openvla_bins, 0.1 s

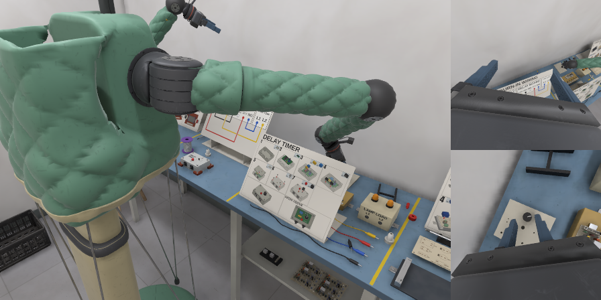R 567 85 1402, 59 74 33, -13 49 -86, 37. L -49 -585 1422, 83 31 46, 23 55 -80, 110. Base. Camera 840, -1 -87 -49

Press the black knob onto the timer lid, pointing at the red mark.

130 132 130 128 127 128 85 128 128 128 128 128 128 255 128 128 128
